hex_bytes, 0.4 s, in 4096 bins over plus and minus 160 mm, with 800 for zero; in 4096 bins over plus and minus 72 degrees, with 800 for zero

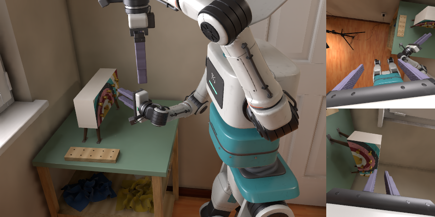R -203 624 1234, -65 -1 76, 1 -100 -1, 28. L -76 355 860, 0 100 0, -11 0 99, 128. Base. Camera 1630, -2 49 87, 100 4 0

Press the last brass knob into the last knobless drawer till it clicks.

done
